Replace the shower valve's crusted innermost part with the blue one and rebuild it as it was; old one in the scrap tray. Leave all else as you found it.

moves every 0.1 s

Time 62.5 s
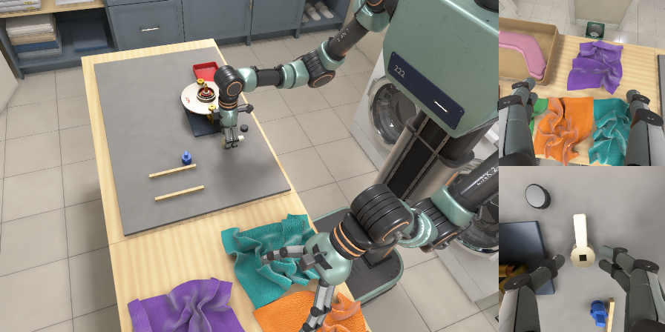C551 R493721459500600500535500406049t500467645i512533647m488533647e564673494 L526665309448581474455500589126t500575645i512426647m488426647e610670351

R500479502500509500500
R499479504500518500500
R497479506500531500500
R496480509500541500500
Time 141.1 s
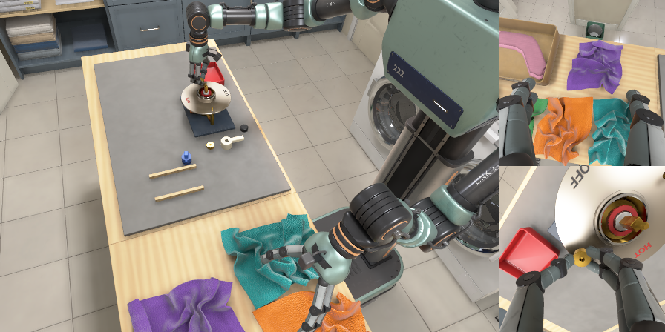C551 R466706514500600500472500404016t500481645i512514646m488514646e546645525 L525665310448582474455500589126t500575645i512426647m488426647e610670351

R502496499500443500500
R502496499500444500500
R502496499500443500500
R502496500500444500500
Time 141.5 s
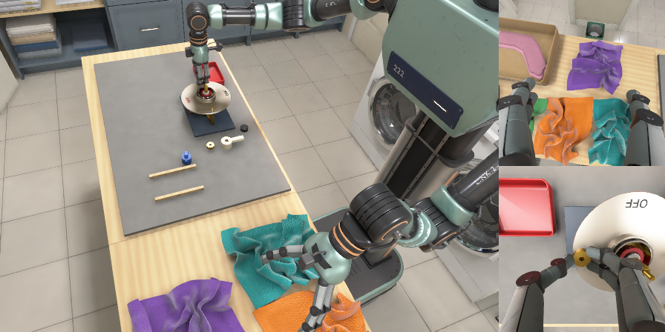C551 R466706514500600500550500413015t500481645i512514646m488514646e546645524 L526665310448582474455500589126t500575645i512426647m488426647e610670351

R502496500500444501500
R502496500500443501500
R502498500501443500500
R502499500501447500500
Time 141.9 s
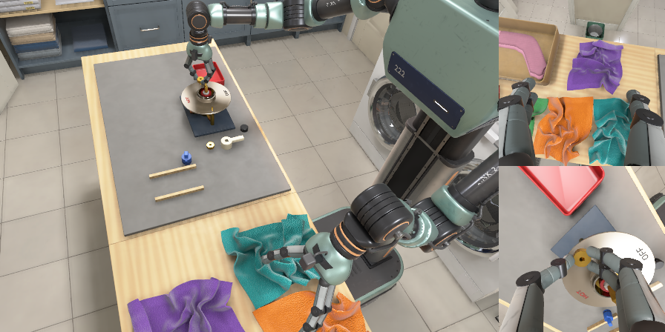C551 R466705514500600500597500476015t500482645i512514646m488514646e546645524 L526665310448581474455500589126t500575645i512426647m488426647e610670351

R502499500500466500500
R502498500500486500500
Rt500511496i500492497m500491497
Rt500508497i500494497m500492497
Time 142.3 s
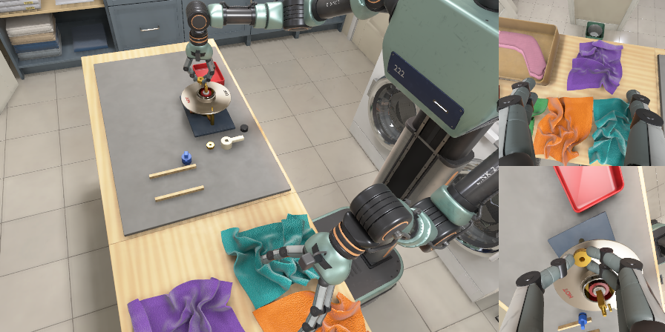C551 R466705514500600500600500497015t500482645i512514646m488514646e546645525 L526665310448581474455500589126t500575645i512426647m488426647e610670351

R501497500
R501490500
R501481499500501500500t500509497
R501474494500506500500
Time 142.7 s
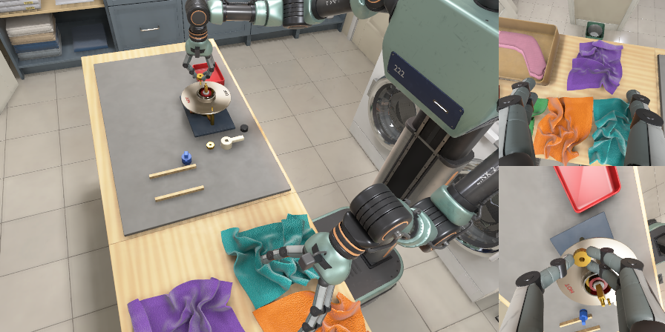C551 R466701514500600500600500495016t500481645i512514646m488514646e545643525 L526665310448581474455500589126t500575645i512426647m488426647e610670351

R499473487500512500500
R496478478500519500500t500510496i500493498
R494485471500524500500t500512495i500492497m500491496
R492492463500526500500t500513495i500491497m500489496
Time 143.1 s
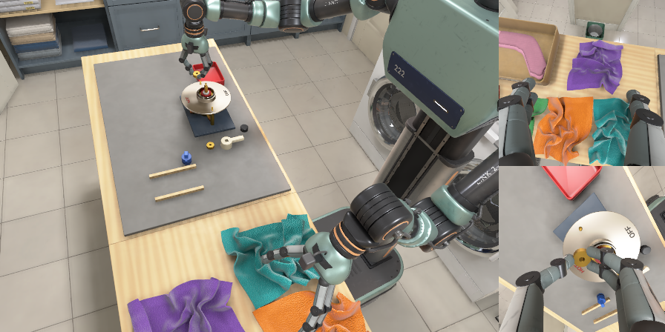C551 R464693505500600500594500467015t500481645i512514646m488514646e542644521 L526666310448582474455500589126t500575645i512426647m488426647e610670351

R491497459500526500500t500514495i500490497
R490502455500527500500
R490507455500527500500t500513495
R490512454500527501500t500511496i500491497m500490496
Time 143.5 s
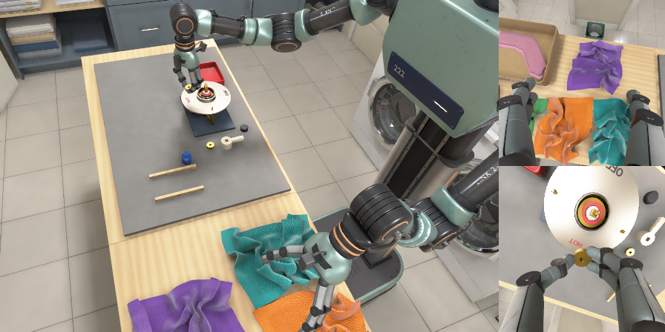C551 R459695489500600500578500438015t500482645i512514646m488514646e536650505 L526665310448581474455500589126t500575645i512426647m488426647e610670351

R490516456500527501500t500508497i500493497m500492497
R491521462500527501500
R493526467500526500500
R495531476500521500500t500510496i500492497m500491496
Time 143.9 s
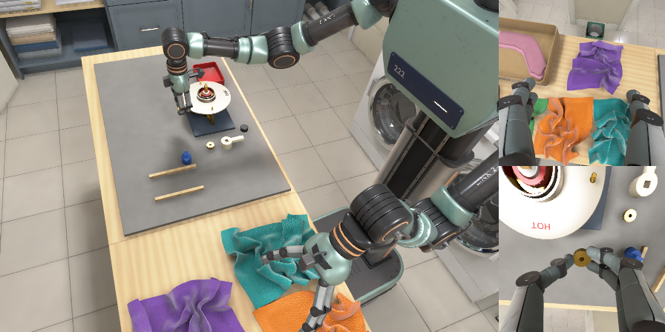C551 R455704473500600500549500413016t500481645i512514646m488514646e532653489 L526666309448582474455500589126t500575645i512426647m488426647e610670351

R497534484500516501500t500512496i500491497m500490496
R499537492500509501500t500514494i500490496m500489495
R501536498t500514495m500489496
R502532500
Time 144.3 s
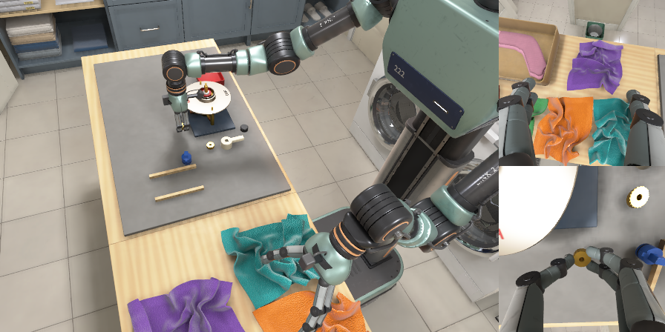C551 R453719468500600500535500406015t500481645i512514646m488513646e532654482 L526665310448581474455500589126t500575645i512426647m488426647e610670351

R502525500
R501516499
R501507500
R501502501t500508497i500494498m500492497
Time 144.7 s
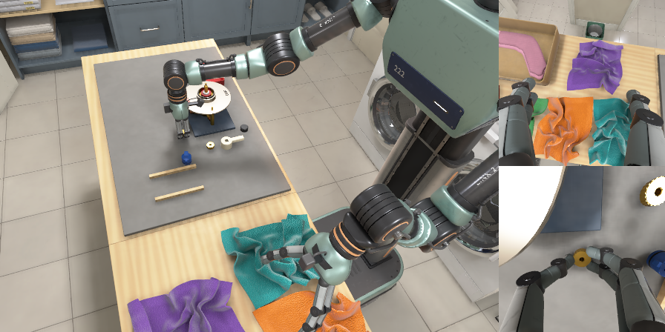C551 R453727468500600500536500407015t500482645i512514646m488513646e531653480 L526666309448582474455500589126t500575645i512426647m488426647e610670351

hold
Rt500510496i500493497m500491497
Rt500509497i500494498m500493498
Rt500508497i500495498m500494498
R502500499t500503499i500498499m500498499
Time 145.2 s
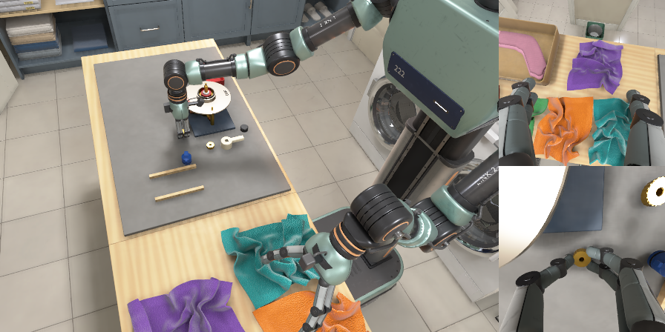C551 R453727468500600500536500407016t500481645i512514646m488513646e531653480 L526666309448581474455500589126t500575645i512426647m488426647e610670351

Rt500499500i500501500m500501500
Rt500498500i500502500m500502500
Rt500497500i500504500m500504500
R501498500t500496500i500504500m500505500
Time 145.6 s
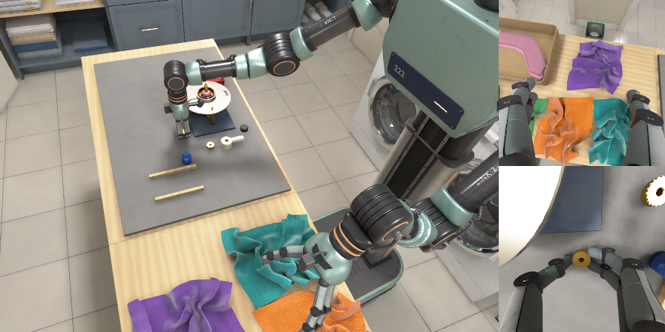C551 R453728468500600500536500407020t500478645i512516646m488515646e531653480 L526666309448582474455500589126t500575645i512426647m488426647e610670351

Rt500488500i500514500m500515500
R501496501t500480501i500521501m500522501
R502495501t500474501i500528501m500528501
R502489500t500477500i500526500m500526500
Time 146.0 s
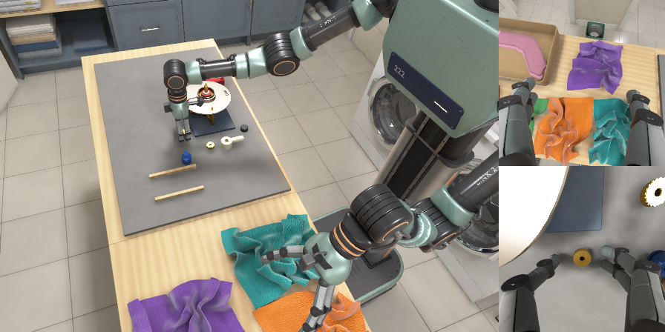C551 R453727468500600500536500407066t500456646i512540647m488540647e531653480 L526665309448581474455500589126t500575645i512426647m488426647e610670351

R502483500
R501476500t500494499
R502472500
R501469499
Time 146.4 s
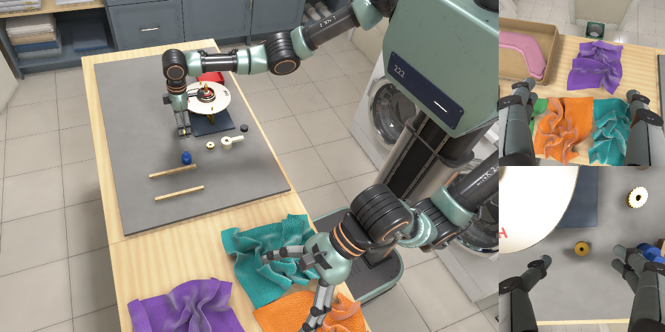C551 R453718468500600500536500407088t500447645i512552646m488552646e532654483 L526665310448581474455500589126t500575645i512426647m488426647e610670351

R502470501
R504469505
R508472510
R513477518
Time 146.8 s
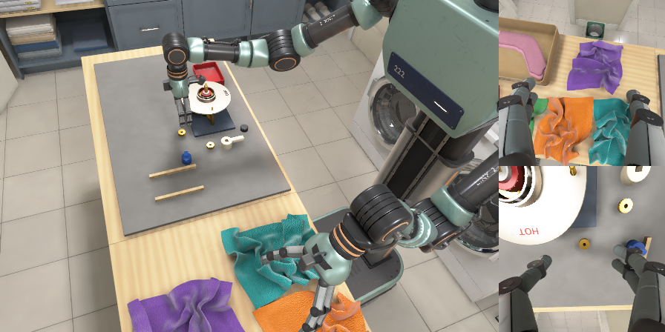C551 R455706470499600500536500407089t500447645i512553646m488552646e533654487 L526666309448582474455500589126t500575645i512426647m488426647e610670351

R517482523
R520487529
R522491533
R522494534
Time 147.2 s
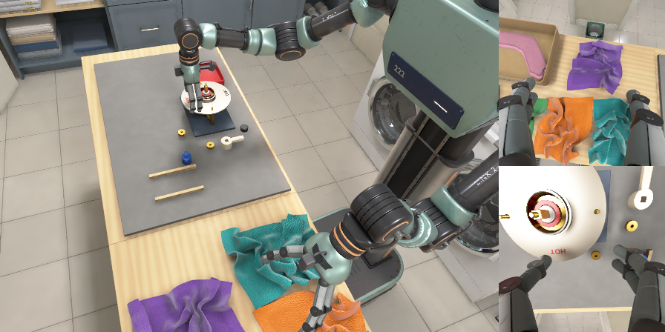C551 R463701483499600500536500407089t500447645i512553646m488552646e539655502 L526665310448582474455500589126t500575645i512426647m488426647e610670351

R522496533
R521498529
R519499526
R514500520
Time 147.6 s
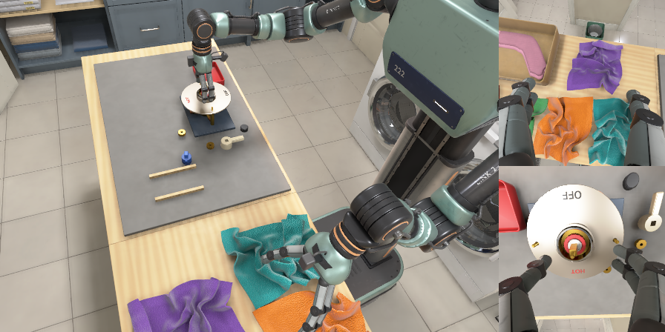C551 R471700495499600500536500407089t500447645i512553646m488552646e546651519 L526665310448581474455500589126t500575645i512426647m488426647e610670351

R510500514
R506499507
hold
hold
R501502500t500506500i500495500m500495500
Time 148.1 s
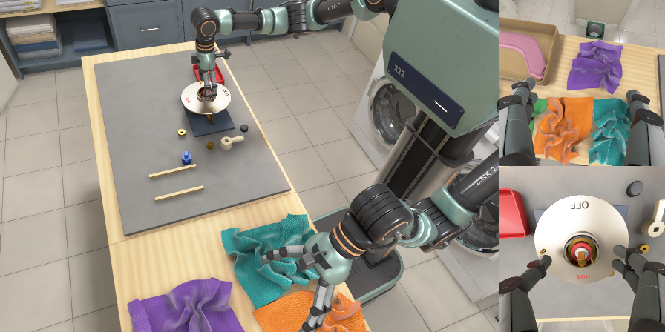C551 R473701497500600500536500407089t500447645i512553646m488552646e548648524 L526665310448581474455500589126t500575645i512426647m488426647e610670351

R501504500t500507500i500494500m500494500
R502507500
R502509500t500502500i500494500m500494500
R501511500i500494500m500494500
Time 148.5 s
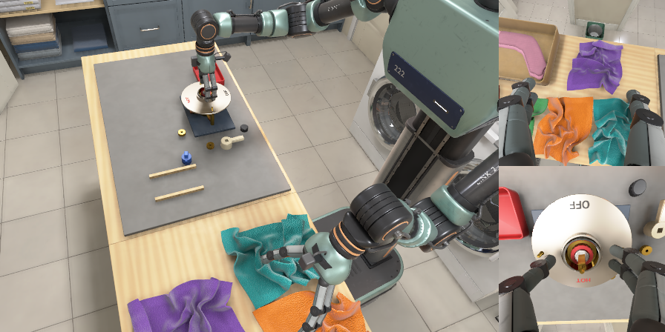C551 R473704498500600500536500407077t500453645i512547646m488547646e549650523 L526665310448581474455500589126t500575645i512426647m488426647e610670351

R501510500i500494500m500494500
R501507500t500502500i500494500m500495500
R502505500t500503500i500495500m500495500
Rt500504500i500495500m500495500
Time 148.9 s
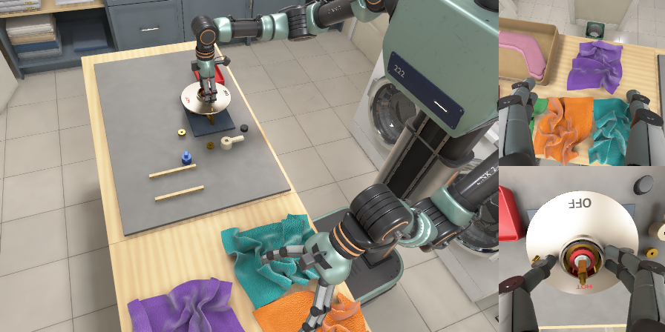C551 R473707498500600500536500407070t500453645i512541646m488541646e549651521 L526665310448582474455500589126t500575645i512426647m488426647e610670351

R501500500t500505500i500495500m500495500
R501499500t500505500i500495500m500500501
Rt500505500i500500501m500501500
Ri500497500m500496500
Rt500515498i500488498m500487498
R501497499t500525495i500479496m500479496
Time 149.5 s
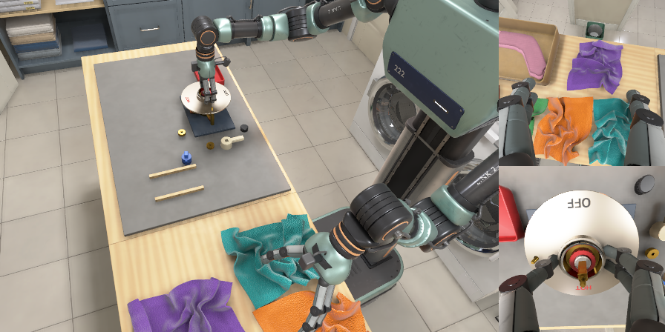C551 R473708498500600500536500407062t500459645i512538647m488538647e549652521 L526665310448581474455500589126t500575645i512426647m488426647e610670351

R502489499t500528493i500477495m500478495
R501478499t500529493i500476495m500477495
R501470500
R502465500
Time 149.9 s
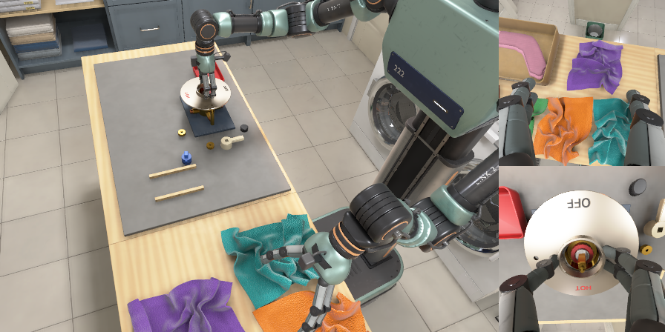C551 R473701498500600500536500407059t500460645i512536646m488536646e548649523 L526665310448582474455500589126t500575645i512426647m488426647e610670351

R502465500
R501467500500502500500
R497474502500506499500
R491482504500511500500
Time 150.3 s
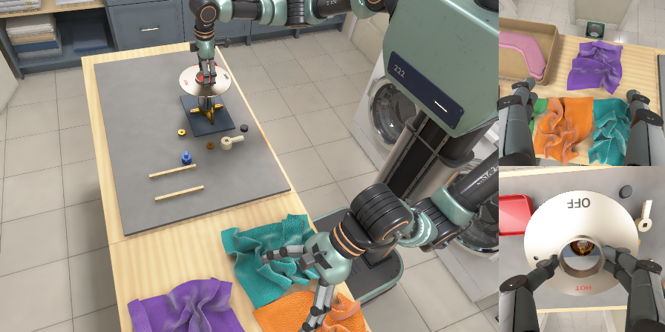C551 R472689498500600500533500405059t500460645i512536646m488536646e546643526 L526665310448581474455500589126t500575645i512426647m488426647e610670351

R484489508500515500500
R481495510500516500500
R479499511500517500500
R479500511500517501500
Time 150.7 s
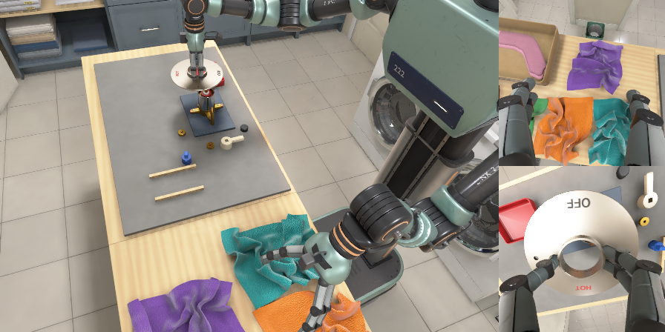C551 R464687502500600500510500401059t500460645i512536646m488536646e540643520 L526665310448582474455500589126t500575645i512426647m488426647e610670351

R484501508501516501500
R488501506501514500500
R495501503500508500500
R499499501
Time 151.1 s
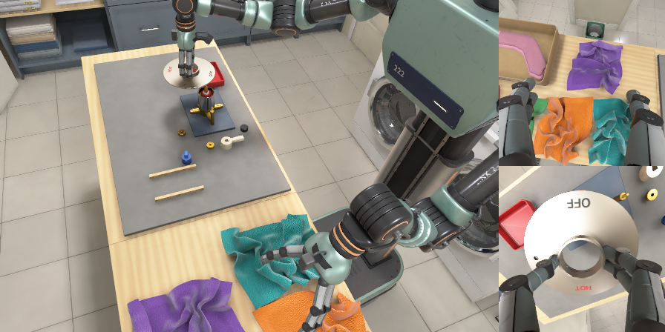C551 R458688505501600500492500400059t500460645i512536646m488536646e536643515 L526666310448582474455500589126t500575645i512426647m488426647e610670351

hold
hold
B499497503
B495490512
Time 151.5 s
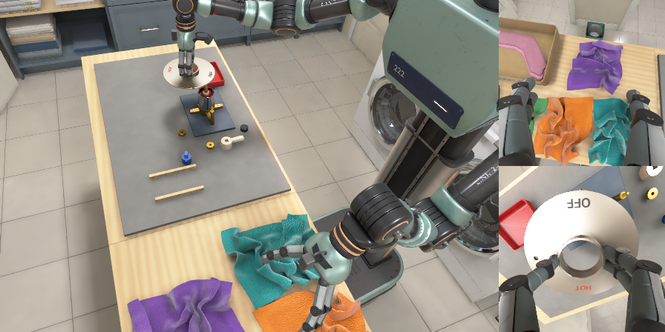C551 R458688505500600500492500400059t500460645i512536646m488536646e536643516 L526665310448581474455500589126t500575645i512426647m488426647e610670352

B489478524
B483466536
B479455547
B476447556
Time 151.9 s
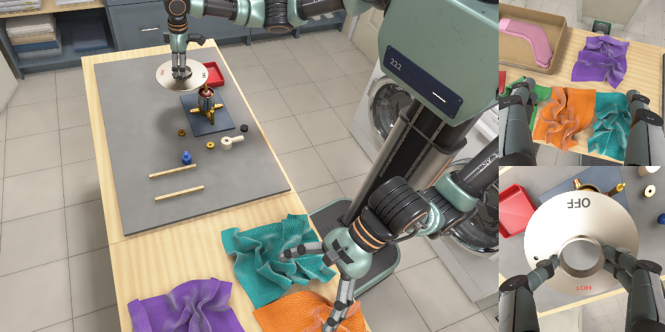C551 R452688501500600500502500400059t500460645i512536646m488536646e528643520 L538666313451582469447500585126t500575645i512426647m488426647e617670364

B474443561
B473440564
B473439566
R501498500 B474443561
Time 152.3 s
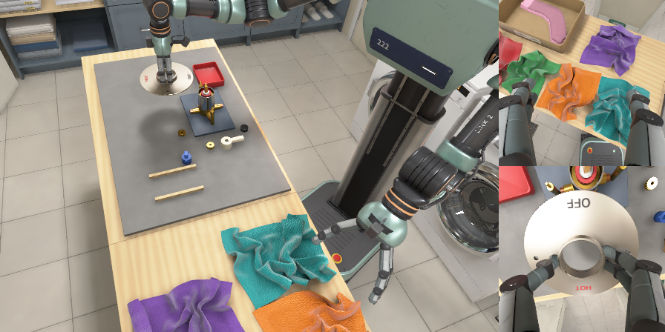C551 R439688494500600500520500402059t500460645i512536646m488536646e511643526 L559665325458581461432500573126t500575645i512426647m488426647e627670389

B476448556
B479456548
B484465538
B488476527
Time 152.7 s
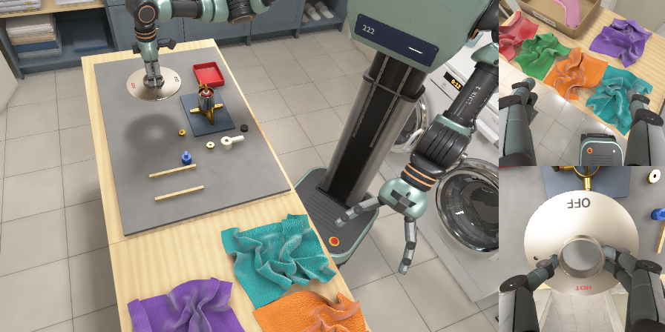C551 R431688488501600500533500406059t500460645i512536646m488536646e498643528 L573665337464581455422500563126t500575645i512426647m488426647e633670409

B494488514
hold
hold
hold
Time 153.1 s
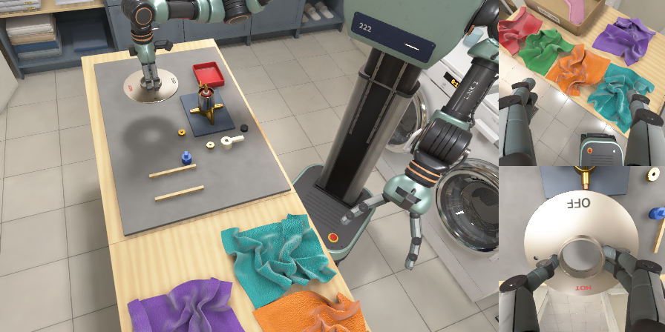C551 R430688485500600500536500407059t500460645i512536646m488536646e496643528 L576666338465582454421500561126t500575645i512426647m488426647e633670412

hold
hold
hold
hold
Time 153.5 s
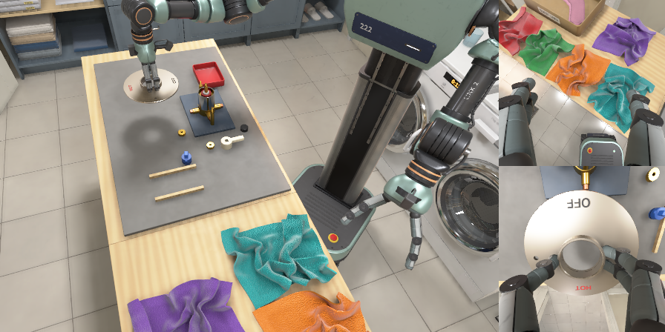C551 R430688486500600500536500407059t500460645i512536646m488536646e496643529 L575665339465581454421500561126t500575645i512426647m488426647e633670413

hold
hold
hold
R502508500
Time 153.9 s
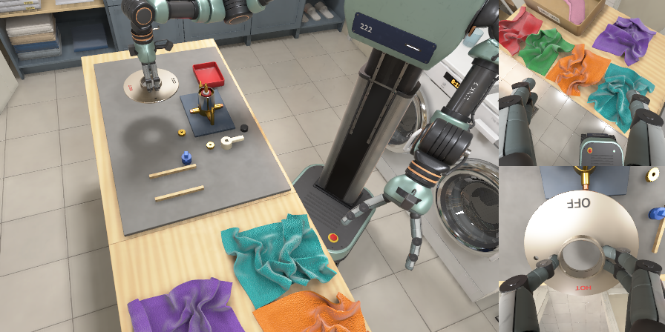C551 R430688485500600500536500407059t500460645i512536646m488536646e496643529 L576666338465582454421500561126t500575645i512426647m488426647e633670413

R501520500
R502532499
R501536498
R502541498
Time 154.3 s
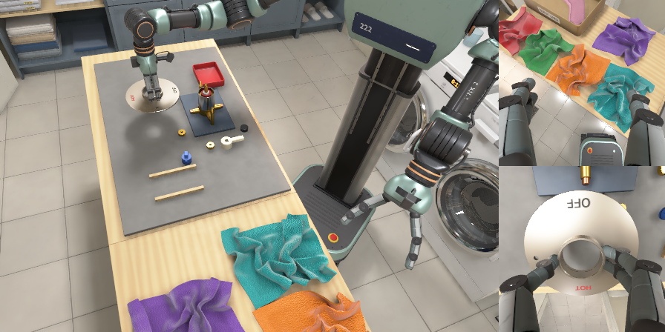C551 R430698485501600500536500407059t500460645i512536646m488536646e498647526 L575665339465581454421500561126t500575645i512426647m488426647e633670413

R502542500
R502542501
R501538501
R502532500
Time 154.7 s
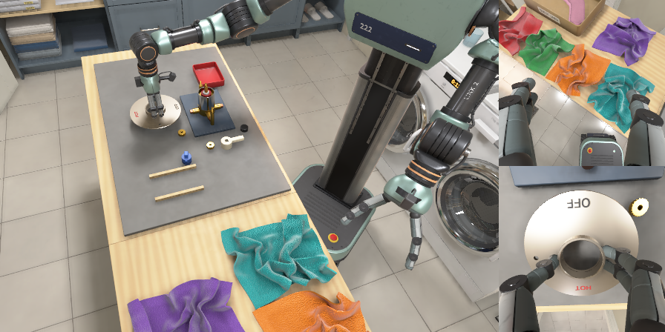C551 R430719485501600500536500407059t500460645i512536646m488536646e500651521 L575665339465581454421500561126t500575645i512426647m488426647e633670413

R502525500
R501514500
R501506500
R502501500
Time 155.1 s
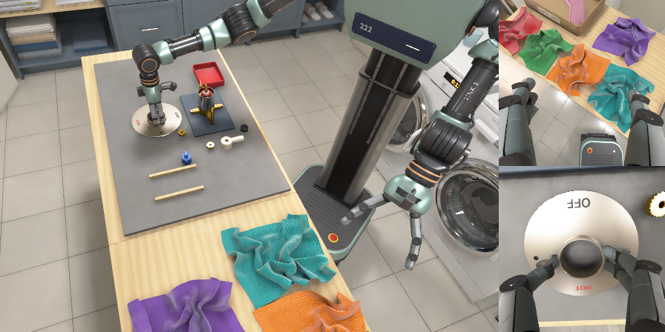C551 R429726485501600500536500407059t500460645i512536646m488536646e501652517 L575666339465582454421500561126t500575645i512426647m488426647e633670413

hold
hold
R502499501t500515498i500488498m500489499
R501500501t500501500i500499500m500499500
R501499501t500498500i500501500m500501500
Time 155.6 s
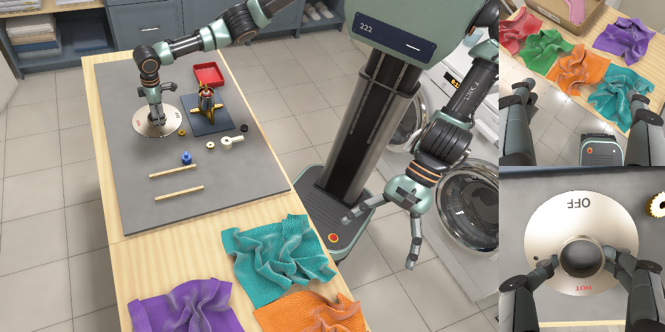C551 R430727485500600500536500407060t500460645i512537646m488537647e501652517 L576665339465581454421500561126t500575645i512426647m488426647e633670413

Rt500497500i500502500m500502500
R502498500t500497500i500504500m500504500
Rt500493500i500510500m500509500
R502497500t500489500i500513500m500513500
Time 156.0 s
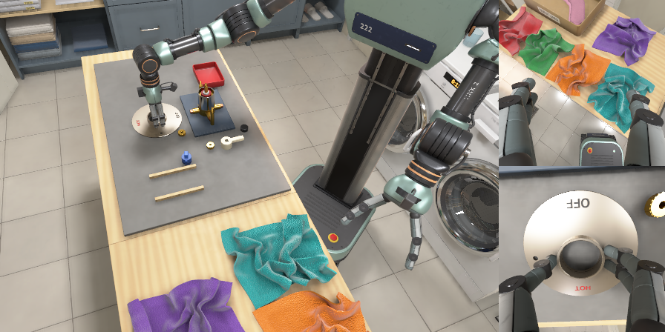C551 R430727485500600500536500407069t500455645i512541647m488541647e501652517 L575666339465582454421500561126t500575645i512426647m488426647e633670413

R501495501t500493500i500510500m500510500
R501486501
R502478500500499501500
R508473499500498500500
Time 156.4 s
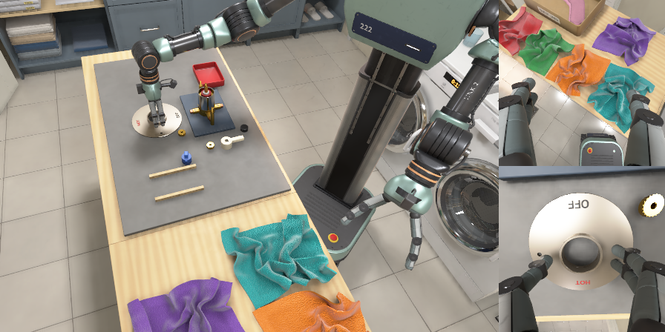C551 R430722485500600500536500407085t500448645i512550647m488551647e501652520 L575666339465582454421500561126t500575645i512426647m488426647e633670413

R514472497500496500500
R522471494500494500500
R528472492500493500500
R533472490500492500500
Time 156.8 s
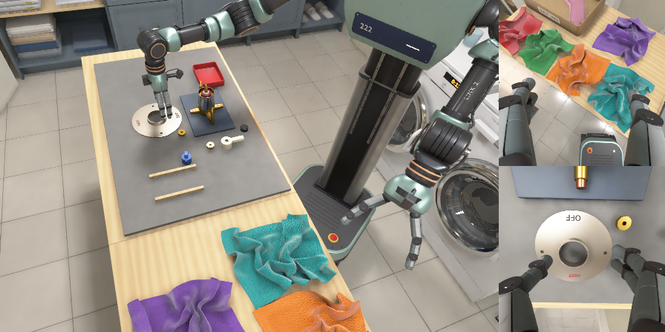C551 R436712483499600500542500409085t500448645i512551647m488551647e503653529 L575665339465581454421500561126t500575645i512426647m488426647e633670413

R535473490500492499500
R535475489500492499500
R531478491500493499500
R525482493500493499500
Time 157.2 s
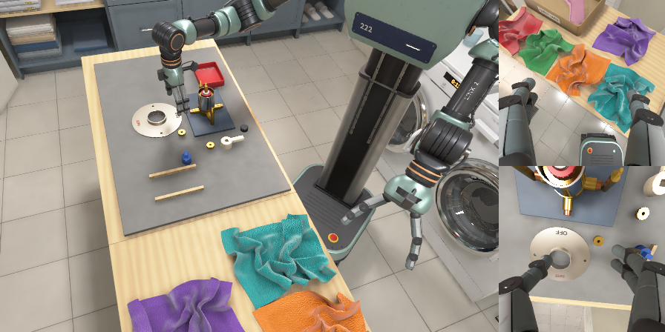C551 R451701478500600500553500415085t500448645i512551647m488551647e505653535 L576665339465582454421500561126t500575645i512426647m488426647e633670413

R518486495500494500500
R510492497
hold
hold
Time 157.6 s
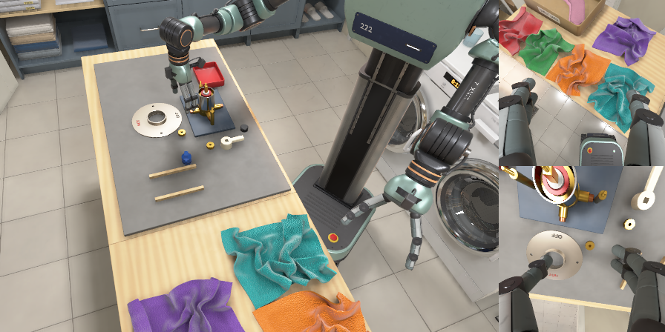C551 R456698476499600500558501418085t500448645i512551647m488551647e506653537 L576665339465581454421500561126t500575645i512426647m488426647e633670413

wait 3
R501499501
hold
hold
R501498501
hold
B500501499
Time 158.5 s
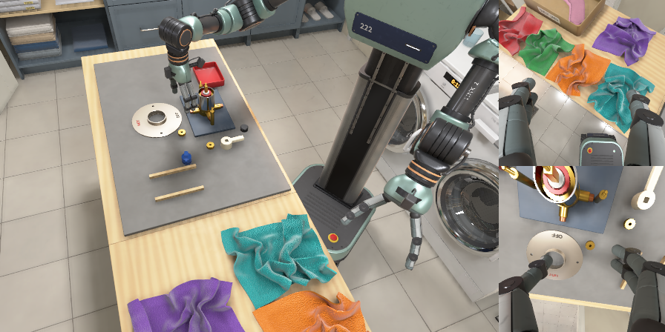C551 R455698476500600500557500418085t500448645i512551647m488551647e505653537 L575665339465581454421500561126t500575645i512426647m488426647e633670413

B501508489
B502521473
B504535454
B506545442
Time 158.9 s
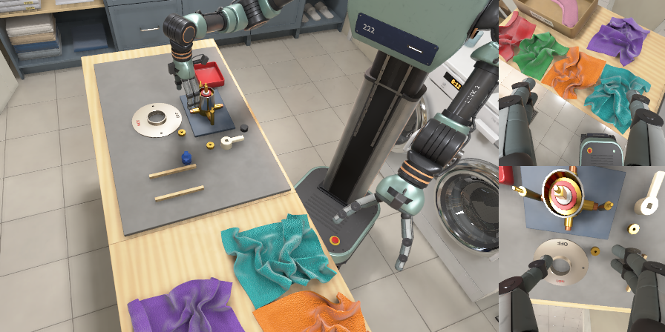C551 R459698483500600500552500414085t500448645i512551647m488551647e514653539 L569665338462581456425501566126t500575645i512426647m488426647e633670407

B507547439
B506544444
B504532457
B502519473
